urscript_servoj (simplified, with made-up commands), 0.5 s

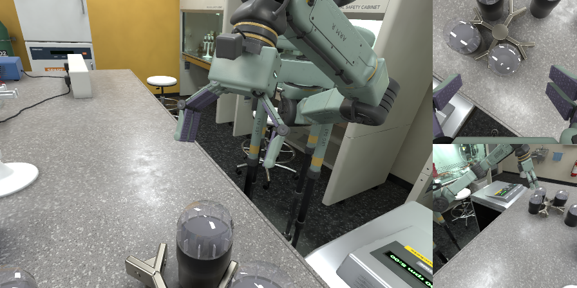R joints -27 111 64 73 92 101 -37, 840 -128 218, 41 -8 -91, -20 -98 0, 120. Torso joints 587. Camera 1141 -62 388, -86 -22 -45, -28 96 7
servoj([-0.4746, 1.9449, 1.1094, 1.2663, 1.6062, 1.7642, -0.6447])
rq_move(1)
set_torso([0.587])

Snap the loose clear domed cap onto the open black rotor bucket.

halt
